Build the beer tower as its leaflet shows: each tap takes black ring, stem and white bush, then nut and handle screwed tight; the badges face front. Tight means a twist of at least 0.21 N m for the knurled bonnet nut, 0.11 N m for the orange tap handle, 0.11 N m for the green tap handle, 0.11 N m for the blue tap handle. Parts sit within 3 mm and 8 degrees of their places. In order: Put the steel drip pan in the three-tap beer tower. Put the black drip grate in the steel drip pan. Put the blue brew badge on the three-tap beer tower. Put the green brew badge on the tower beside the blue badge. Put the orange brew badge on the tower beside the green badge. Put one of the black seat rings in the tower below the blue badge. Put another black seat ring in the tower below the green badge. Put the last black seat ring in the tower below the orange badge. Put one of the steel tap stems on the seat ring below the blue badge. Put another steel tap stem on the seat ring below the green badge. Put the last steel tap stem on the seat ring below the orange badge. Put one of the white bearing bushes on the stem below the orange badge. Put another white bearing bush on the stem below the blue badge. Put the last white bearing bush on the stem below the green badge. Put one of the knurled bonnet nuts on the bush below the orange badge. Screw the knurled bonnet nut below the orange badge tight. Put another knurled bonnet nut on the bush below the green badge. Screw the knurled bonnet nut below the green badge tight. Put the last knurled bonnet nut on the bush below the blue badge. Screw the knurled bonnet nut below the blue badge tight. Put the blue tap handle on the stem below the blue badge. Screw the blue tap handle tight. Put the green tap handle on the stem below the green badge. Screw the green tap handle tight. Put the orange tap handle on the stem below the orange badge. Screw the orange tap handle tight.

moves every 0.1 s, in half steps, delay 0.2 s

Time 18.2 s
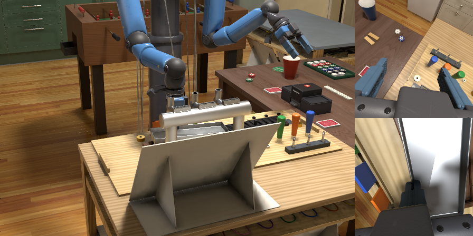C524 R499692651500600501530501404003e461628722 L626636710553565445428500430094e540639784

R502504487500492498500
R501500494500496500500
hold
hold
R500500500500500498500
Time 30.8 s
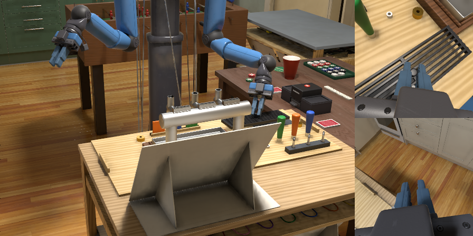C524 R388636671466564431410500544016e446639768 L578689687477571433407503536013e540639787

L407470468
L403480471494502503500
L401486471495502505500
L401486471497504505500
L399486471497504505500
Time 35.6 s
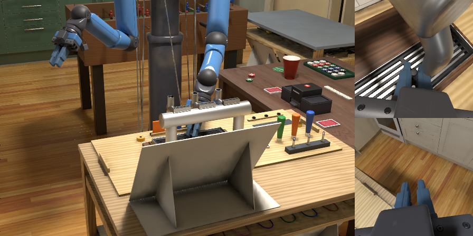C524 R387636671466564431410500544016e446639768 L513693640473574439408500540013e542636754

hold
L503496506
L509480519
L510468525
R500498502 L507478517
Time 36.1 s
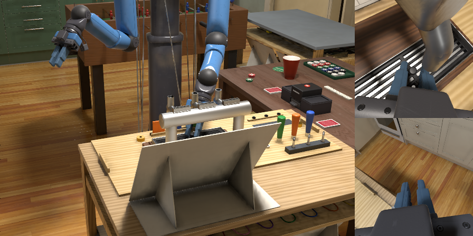C524 R387636671466564431410500544016e446639768 L514692642473574439408500540024e543636756

hold
L500500500
hold
hold
L491496520504488499534
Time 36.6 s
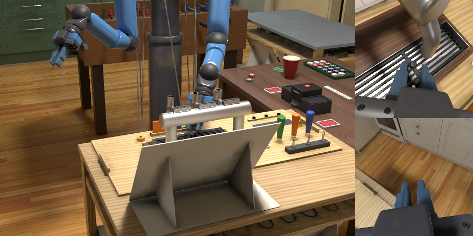C524 R387636671466564431410500544016e446639768 L515689644473574439408500540024e544637759

L483490542510476498500
L476486559515466495500
L470486568517458495500
L464486569520456496500
L463490567520456498500
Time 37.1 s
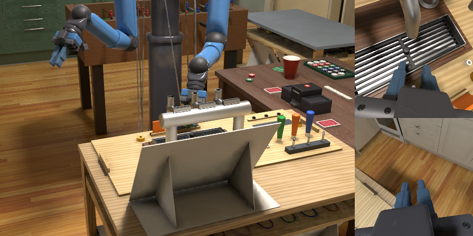C524 R388636671466564431410500544016e446639768 L510687656490581442401500516044e542638765

L467498563520454500500
L470506558521456502500
L474510549519462503500
L479510544515468503500
L488508533511476504500
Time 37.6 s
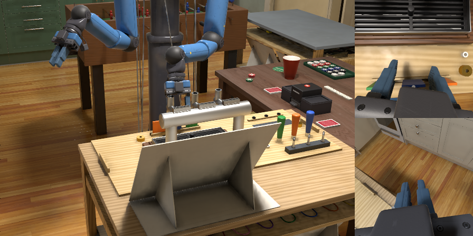C524 R388636671466564431410500544016e446639768 L501687673511590458403500475058e538638765

L492506522509484503500
hold
L498500502
hold
hold
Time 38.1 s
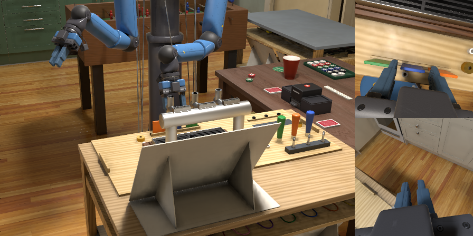C524 R388636671466564431410500544016e446639768 L499688678514593465407500463058e537638764

L500510500
L500520500
L500522500
L500520500
L500520500
L500518500
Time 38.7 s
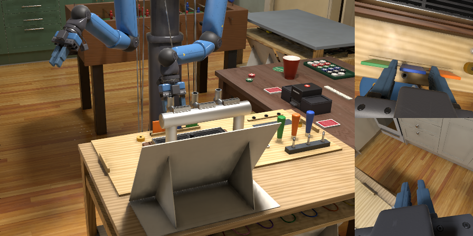C524 R387636671466564431410500544016e446639768 L499692678514593465407500463058e537638764

L500510500
hold
hold
L500500500500498500460
L500500500500498500460
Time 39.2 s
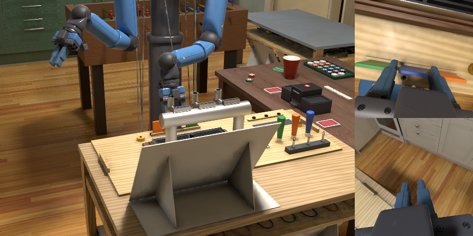C524 R387636671466564431410500544016e446639768 L499695678514593465407500463058e537638764

L500500500500500500460
hold
L500500502500500500490
L500500502500500500490
L500496500500500500490
L500476500
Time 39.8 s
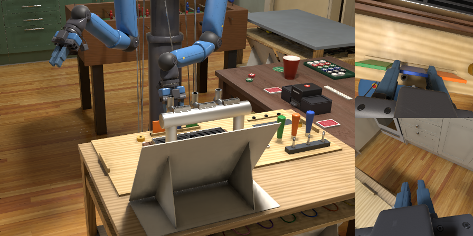C524 R387636671466564431410500544016e446639768 L499695678514593465407500463049e537638764

L501454496
L507440481
L514430463
L518422450
L517416446
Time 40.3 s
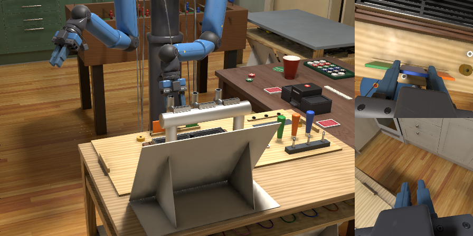C524 R388636671466564431410500544016e446639768 L501682674514593465407500463049e536637761

L516412444500500500500
L518412444
L518412444
L519412446
L518412444
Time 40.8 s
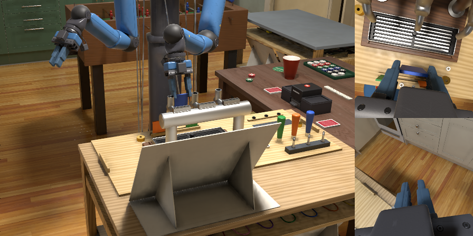C524 R387636671466564431410500544016e446639768 L506659658514593465407500463049e531632746

L518414442
L515416438
L512422433
L500442423
L490466412
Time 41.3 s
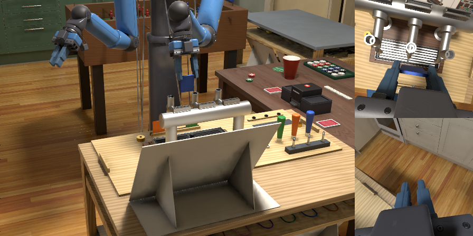C524 R388636671466564431410500544016e446639768 L510635642514593465407500463049e527620727

L479494404
L475516403
L478520412
L485514426
L492508443
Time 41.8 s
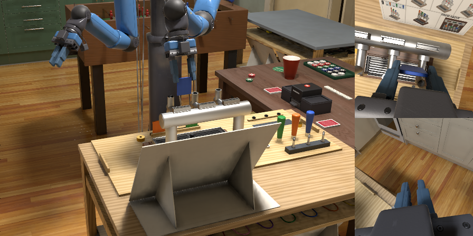C524 R387636671466564431410500544016e446639768 L505634616515593466407501463049e522602709

L495504460
L496502476
L498502486
L499502494
L499500496
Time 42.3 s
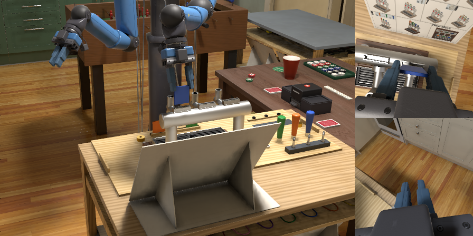C524 R388636671466564431410500544016e446639768 L504635606514593465407500463049e521590702

hold
hold
hold
L500502502
L500506502
L500510502
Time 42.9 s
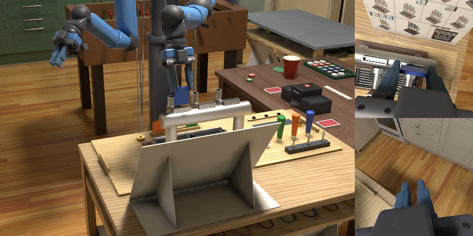C524 R388636671466564431410500544016e446639768 L504636606514593465407500463049e521590701

L500510500
L500510500
L500510500
L500512502
L500510502
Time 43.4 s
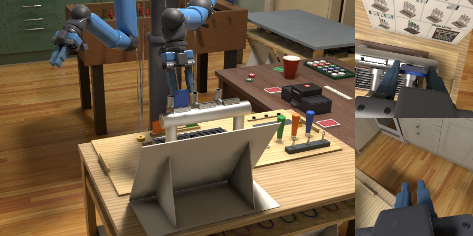C524 R387636671466564431410500544016e446639768 L504639606514593465407500463049e521590702

L500510500
hold
hold
hold
hold
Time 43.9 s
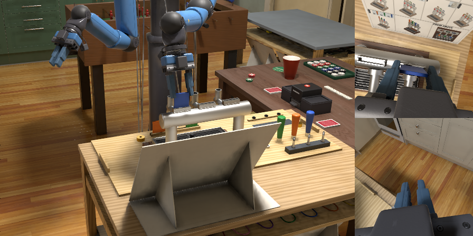C524 R387636671466564431410500544016e446639768 L504641606514593465407500463049e521590702

L500502500
hold
hold
L500502500500500500510
L500502500500500500509
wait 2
L499496506
L495490517
L488486526
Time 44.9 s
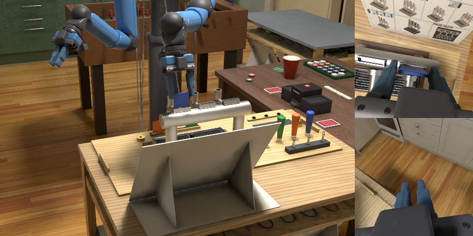C524 R388636671466564431410500544016e446639768 L504641606514593465407500463058e521591702

L486482533
L490490546
L502504567
L511518583
L515524595502500502500
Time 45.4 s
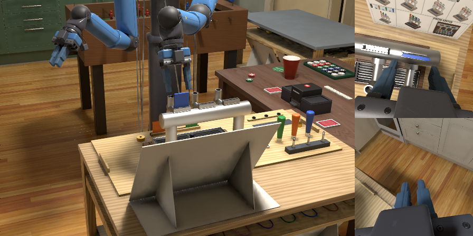C524 R387636671466564431410500544016e446639768 L501638616514593465407500463058e521604711

L516530601507500503500
L516540601509500503500
L516552593511500502500
L517564586513500504500
L518570580511498504500
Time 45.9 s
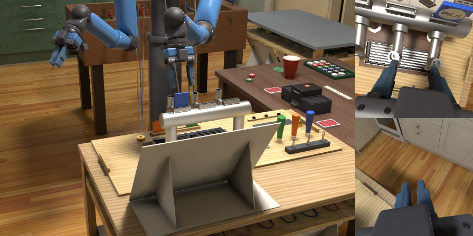C524 R388636671466564431410500544016e446639768 L506648644512595469407499463058e527623730

L518574578509498503500
L517574574506500501500
L517574574504500501500
L517576574505500503500
L517576572507500503500
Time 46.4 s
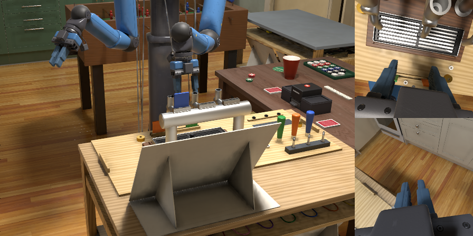C524 R388636671466564431410500544016e446639768 L510666663510597476407500463058e535634750

L516570566
L514560558504500501500
L510548547
L508534531
L503518518
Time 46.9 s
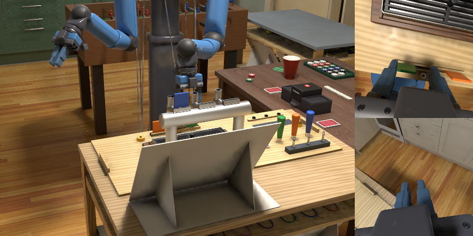C524 R388636671466564431410500544016e446639768 L515685681508598480407500463058e542638767

L501506508
hold
hold
L500510500
L500520500
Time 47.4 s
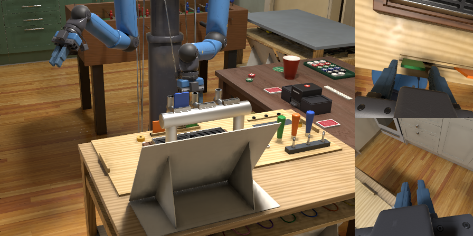C524 R387636671466564431410500544016e446639768 L515688685508598480407500463058e543639769

L500522502502500500500
L500520502
L500518500
L500518500
L500512500
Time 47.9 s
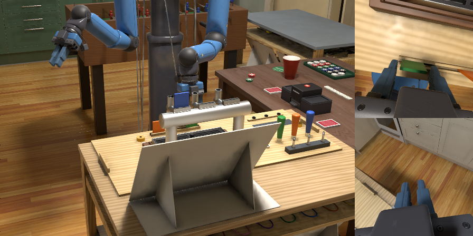C524 R388636671466564431410500544016e446639768 L515693685508598481407500463058e543639769

hold
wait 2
L500498500500500500460
L500500500500500500460
L500500500500500500460
L500500500500500500460
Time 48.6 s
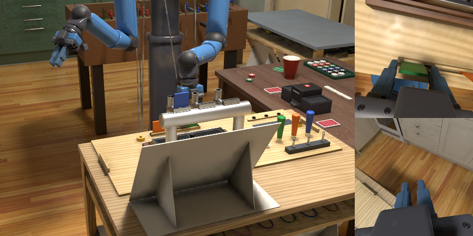C524 R388636671466564431410500544016e446639768 L515695685508598481407500463058e543639769

L500498500500500500490
L500498500500500500490
L500486500500500500490
L500466500
L504446489498500500500
